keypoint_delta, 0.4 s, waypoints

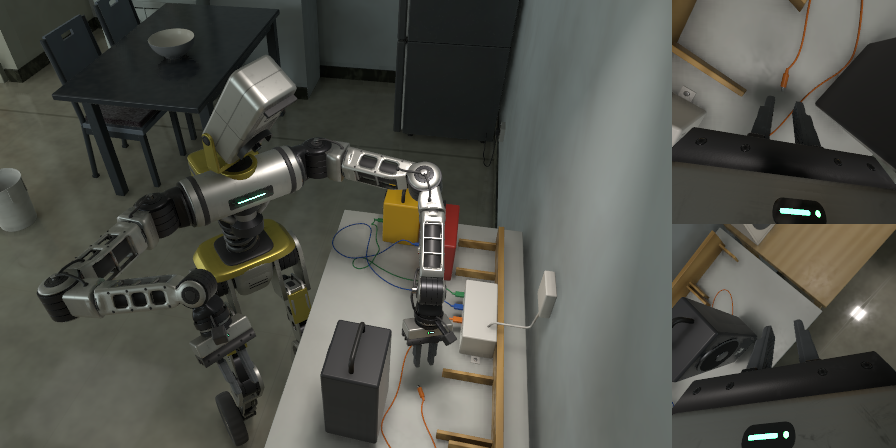R -208 936 602, 37 82 -44, -77 0 -64, 28. L 183 1167 802, -3 97 -23, -97 -8 -21, 26. Base. Camera 1274, -2 66 75, 100 3 0

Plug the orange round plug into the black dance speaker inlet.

R500500500 L491590477507505523507501520 B500500500
